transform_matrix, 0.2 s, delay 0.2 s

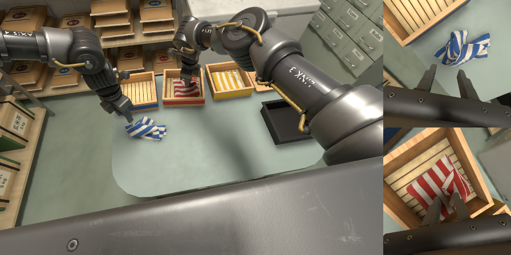R 706 -105 70, 20 2 -98, 88 -45 17, 28. L 521 170 122, 0 0 -100, -71 -70 0, 45. Camera 115 -12 681, 48 -9 -87, -18 -98 0
right matrix: 0.437 0.876 0.205 0.706 0.893 -0.450 0.020 -0.105 0.110 0.174 -0.979 0.070; gripper: 0.028
left matrix: 0.705 -0.710 0.001 0.521 -0.710 -0.705 0.002 0.170 0.000 -0.002 -1.000 0.122; gripper: 0.045

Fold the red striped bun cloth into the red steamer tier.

right matrix: 0.399 0.893 0.211 0.709 0.911 -0.411 0.018 -0.104 0.102 0.185 -0.977 0.048
left matrix: 0.705 -0.710 0.001 0.521 -0.710 -0.705 0.002 0.170 0.000 -0.002 -1.000 0.121
